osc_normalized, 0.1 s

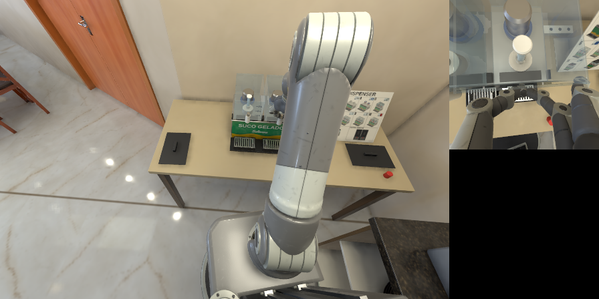R 635 -240 251, 34 -18 -92, -33 -94 6, 8, tips 0 -18 174, 30 103 173, 0 14 177, -30 104 173. Base. Camera 11 146 921, 56 -8 -82, -15 -99 0

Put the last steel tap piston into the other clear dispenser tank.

[0.000, 0.000, 0.000, 0.000, 0.000, 0.000, 1.00, 0.000, -0.094, 0.050, 0.000, -0.006, 0.000, 0.000, 0.138, 0.100, 0.000, -0.017, 0.010, 0.000, 0.000, 0.000]
